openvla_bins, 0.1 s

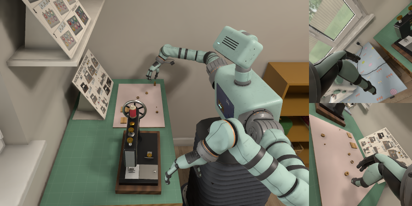R -12 -164 1657, -11 82 56, -81 25 -53, 30, tips 13 18 104, 20 61 105, 5 61 105. L 89 223 753, -3 81 59, 98 -9 16, 81, tips 13 10 103, 18 -89 104, 3 -90 105. Base. Camera 966, 3 -81 -59

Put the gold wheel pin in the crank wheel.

131 125 134 125 142 134 96 128 128 128 128 128 128 128 128 128 128 128 128 128 128 128 255 128 128 128 128 128 128 128 128 128 128 128 128
